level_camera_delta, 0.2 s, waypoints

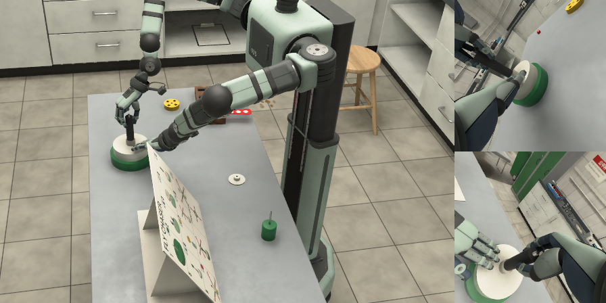R -278 1141 1613, 4 100 -6, -85 1 -52, 18, tips 15 25 104, 20 57 106, 5 54 106, -9 36 47. L -184 1243 1543, -5 100 3, 81 5 -58, 25, tips 47 -87 62, 23 -120 81, 4 -129 85, -15 -122 82. Base. Camera 1292, 2 61 79, 100 -4 0

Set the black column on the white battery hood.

R506503501501542499485t500507498i498487496m500492497r500499500 L504508497497500495485t500500500i500500500m499516515r500501500 B500500500
